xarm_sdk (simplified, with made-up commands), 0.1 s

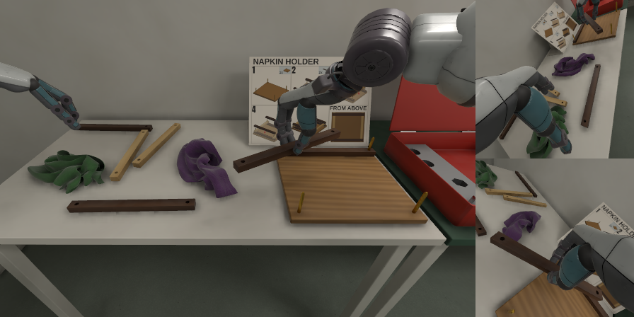R 731 -130 148, 1 1 -100, 88 48 1, 19, tips 21 38 153, 30 77 155, 6 77 154. L 679 418 205, 0 -1 -100, -70 71 0, 119, tips 22 14 152, 30 -130 154, 6 -130 154. Base. Head 0 35. Camera 269 0 432, 81 0 -58, 0 -100 0
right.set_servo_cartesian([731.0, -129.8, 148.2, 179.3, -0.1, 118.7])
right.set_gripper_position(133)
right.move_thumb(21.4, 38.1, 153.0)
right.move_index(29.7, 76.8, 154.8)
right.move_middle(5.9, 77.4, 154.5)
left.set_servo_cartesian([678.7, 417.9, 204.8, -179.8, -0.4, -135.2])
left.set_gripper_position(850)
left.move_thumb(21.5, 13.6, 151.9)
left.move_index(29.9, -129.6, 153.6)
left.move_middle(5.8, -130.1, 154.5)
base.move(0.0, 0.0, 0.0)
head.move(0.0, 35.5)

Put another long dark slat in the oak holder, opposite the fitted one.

right.set_servo_cartesian([704.6, -175.0, 147.1, 179.9, 0.1, 109.2])
right.set_gripper_position(26)
right.move_thumb(22.4, 54.6, 148.0)
right.move_index(29.3, 65.1, 150.8)
right.move_middle(6.2, 71.1, 152.0)
left.set_servo_cartesian([678.8, 417.7, 204.8, -179.9, -0.4, -135.2])
